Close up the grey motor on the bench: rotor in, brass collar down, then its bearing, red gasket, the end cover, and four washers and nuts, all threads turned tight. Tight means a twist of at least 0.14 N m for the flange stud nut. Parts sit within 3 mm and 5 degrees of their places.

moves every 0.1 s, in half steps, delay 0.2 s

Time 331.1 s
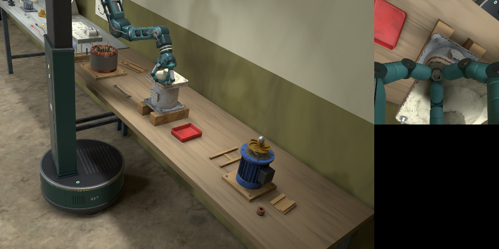C531 R496689663500600500439500579017t500484636i515508636m486508637e433643715

R501502502500608500500t500500499i499500500m501500499
R500502500498612501500t500505496i494497495m506496494
R500502500500610503500t500511493i489493490m512493489
R502500499501610502500t500514491i485491487m516491486
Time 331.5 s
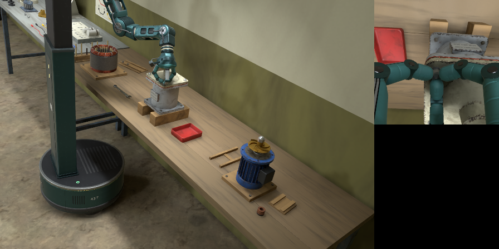C531 R496688663501600501490499599010t500485637i511506637m490506637e439640715

R500500500500610500500t500513491
R500500500500608500500
R500500500500596500500
R501500502501584502500m516490486
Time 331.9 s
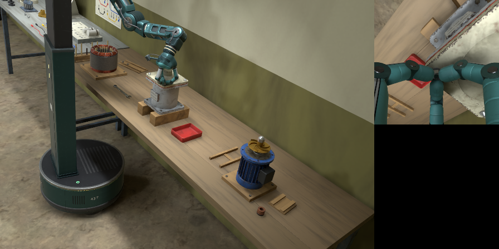C531 R496689663500600501566499575008t500487636i511506635m489506636e451629709

R500500500501570502500
R500500500500542500500
hold
Rt500508494i490494492m512493490
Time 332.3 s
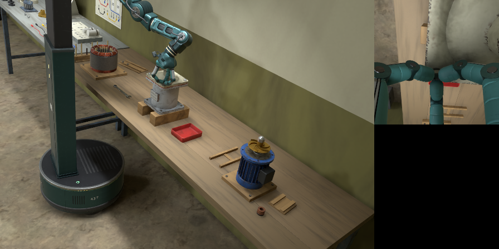C531 R496689663500600501598500520008t500488636i510506635m490506636e460613700

hold
Rt500506497i493496495m509495494
R501500502500498500500t500502499i498499499m503498498
R501500502500488500500t500499500i501500500m499500500
R501500502500458500500t500498500i501501500m499501500
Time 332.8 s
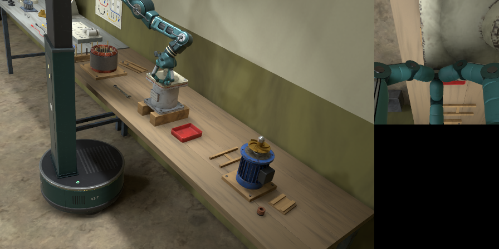C531 R496689663501600501599499514008t500487636i511506636m490506636e461611699

R501502502500432500500t500498500i502501500m498501500
R501502502498416501500t500497500i503502500m497502500
R500502503498400501500t500497500m497502500
R498500501499392498500
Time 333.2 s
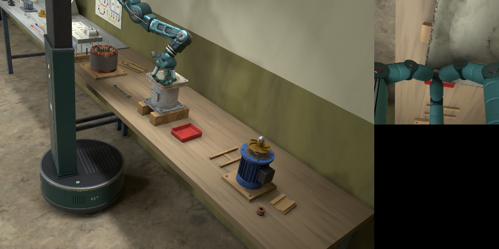C531 R496688663501600501591499541011t500486636i511507636m489507636e457619704

R497500500499390498500t500498500
R497500500500390500500t500500499
R498500501500388500500t500501500
R500500500499390498500t500501500i501500501
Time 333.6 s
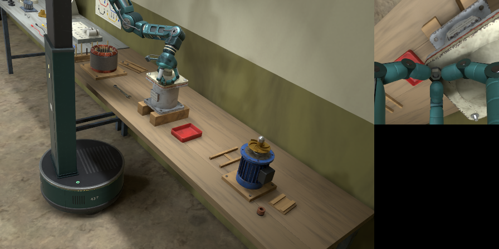C531 R497689663500600501537499593017t500482636i514508636m486508636e446634712

R499500498499390498500
R499500498499410498500
R499500498499454498500
hold
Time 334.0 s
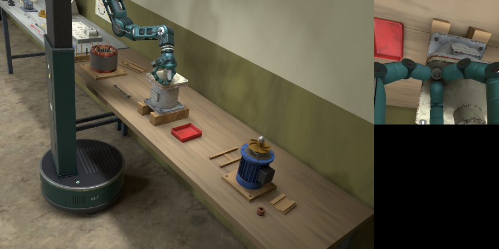C531 R497689663500600501456499590017t500483636i514508636m486508636e435642715

R500500500500498500500
hold
hold
R498502501500504500500t500505500i496497500m504497500
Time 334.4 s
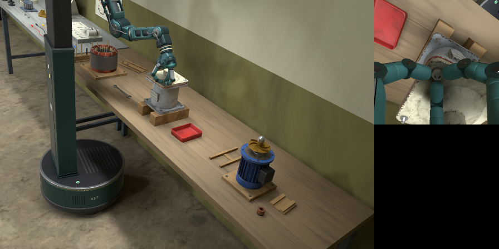C531 R497688663501600500438500579017t500483636i514508636m486508636e433643715

R498502501501512502500
R498502501501548502500i496497500m504497500
R500500500501588502500t500499501i500500499m505497500
R501500502500608500500t500502498i496498497m503498497
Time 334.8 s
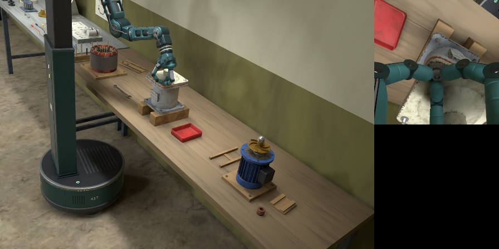C531 R496689663500600501441500581011t500486636i512507637m488507637e433643715

R501500502498612501500t500507495i490494492m509495492
R500502500498612501500t500512491i485491488m514492487
R500500500500610500500t500513490i484491487m515491486
R500500500500610500500t500513491m515491487
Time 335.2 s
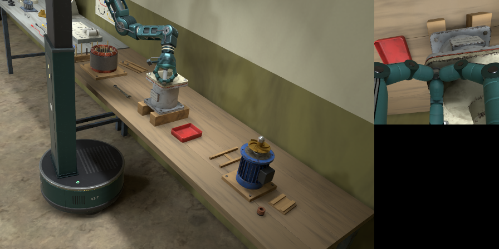C531 R496689663500600501511499599009t500486636i511506636m490506636e442638714

R500500500501608502500i485491488
R500500500501594502500
R500500500501580502500
R500500500500570500500
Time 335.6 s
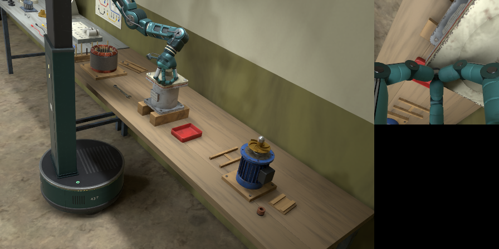C531 R496689663501600500580499560008t500487636i510506636m490506636e454625707

R498500501500544500500
R498500501500516500500
hold
hold
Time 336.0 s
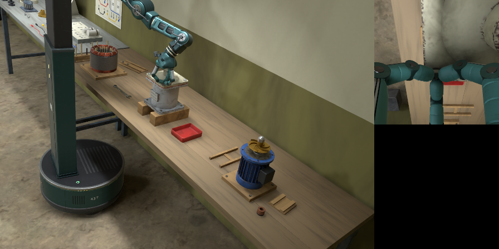C531 R496689663500600500599500515008t500487636i510506636m490506636e461611700

hold
R498500501500498500500t500510492i488492490m512492489
R498500501500490500500t500504498i495497497m505497497
R501500502500462500500t500499500i501500500m499500500
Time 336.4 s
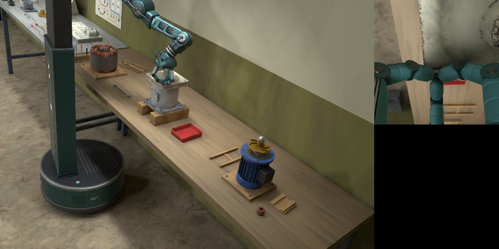C531 R496689663500600500599499514008t500487636i510506636m490506636e461611699

R498500501500434500500
R498502501500416500500t500498500i502501500m498501500
R501502502500402500500t500497500i502501500m497501500
R501502502499392498500t500496500i503502500m497502500
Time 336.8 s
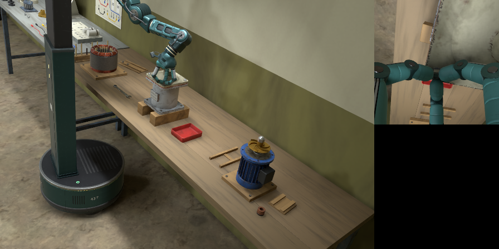C531 R496689663500600501589499546010t500486636i511506636m489506636e457619704

R500500500499388498500t500497500
R498500501497388500500
R497500500499390498500t500501500m499501500
R497500500499390498500t500501500
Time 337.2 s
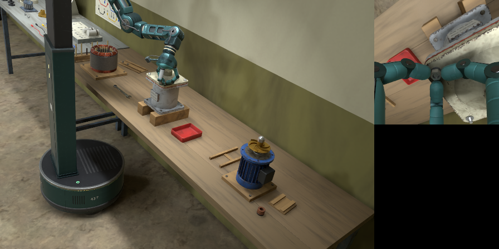C531 R497689663500600501529499596017t500482636i514508636m486508636e446634712

R499500498499390498500
R499500498499406498500
R500498497499450498500
R499500498500484500500
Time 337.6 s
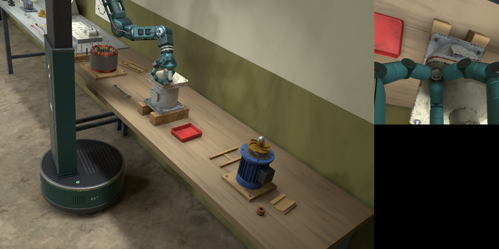C531 R496689663500600501450499587017t500483636i514508636m485508636e435642715

hold
hold
hold
R500500500500488500500
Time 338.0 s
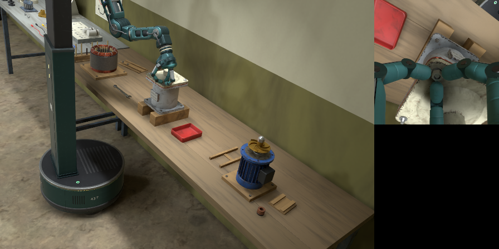C531 R496689663500600500438500579017t500483636i514508636m485508636e433643715

R500500500500476500500
R500500500500482500500
hold
hold
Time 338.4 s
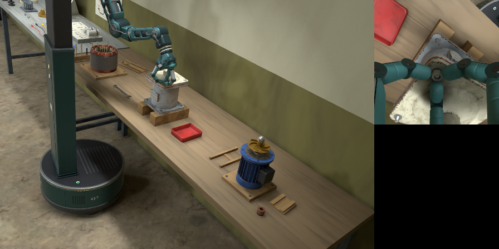C531 R496689663500600501430500572017t500483636i514508636m485508636e432643715

R500500500500502500500t500503500i498499500m502499500
R498500501500512500500t500505500i496498500m504498500
R498500501500552500500t500505500
R500500503501592502500t500504500i496498500m504498500
